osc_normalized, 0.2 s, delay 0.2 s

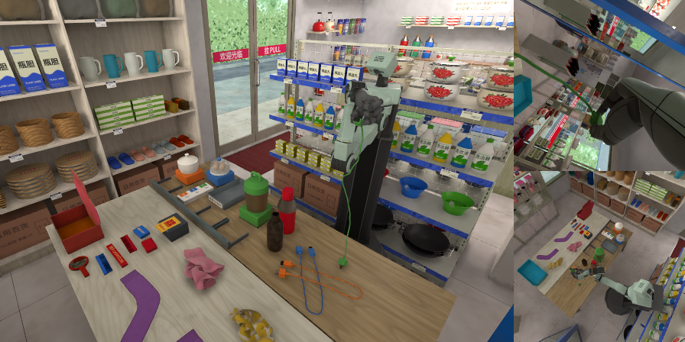R 690 -55 696, 93 -31 -18, 32 94 6, 10, tips 20 36 148, 21 77 150, 8 54 75, -14 52 68. Base. Camera 1729 -18 1043, -80 -34 -49, -39 92 -1

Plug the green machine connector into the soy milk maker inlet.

[-0.013, -0.012, -0.011, -0.011, -0.006, 0.002, 1.00, 0.000, 0.000, 0.000, 0.000, 0.000, 0.000, 0.000, 0.000, 0.000, 0.000, 0.000, 0.000, 0.000, 0.000, 0.000]
